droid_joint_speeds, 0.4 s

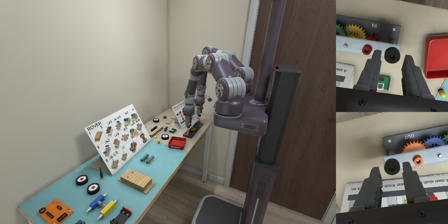R joints 28 55 11 107 0 7 -28, 375 -358 118, 0 0 -100, 2 100 0, 34. L joints -44 51 32 70 0 27 43, 376 -119 118, 0 0 -100, 3 100 0, 34. Torso joints 863. Base. Camera -63 960 684, 46 -80 -38, -87 -49 -1

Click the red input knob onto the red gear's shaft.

[0.00, -0.16, -0.02, 0.11, -0.01, 0.07, 0.01, 0.64, 0.00, -0.13, 0.00, 0.08, 0.00, 0.04, 0.00, 0.64, 0.000, 0.000, 0.000, 0.000]
